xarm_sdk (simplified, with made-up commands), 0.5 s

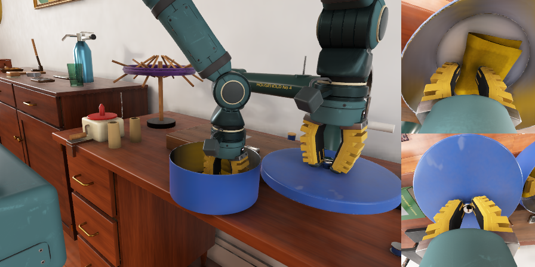R 517 -340 142, 0 0 -100, 0 100 0, 14. L 524 -142 34, 0 0 -100, -12 99 0, 32. Camera 90 -449 299, 72 63 -29, 66 -75 2
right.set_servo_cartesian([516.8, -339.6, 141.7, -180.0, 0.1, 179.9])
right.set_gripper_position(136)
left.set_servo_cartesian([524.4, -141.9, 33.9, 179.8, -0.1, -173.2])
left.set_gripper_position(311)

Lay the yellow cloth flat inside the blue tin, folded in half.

right.set_servo_cartesian([516.6, -339.5, 142.3, -179.9, 0.1, 179.9])
right.set_gripper_position(32)
left.set_servo_cartesian([521.0, -126.7, 100.7, 179.9, 0.0, -173.3])
left.set_gripper_position(585)
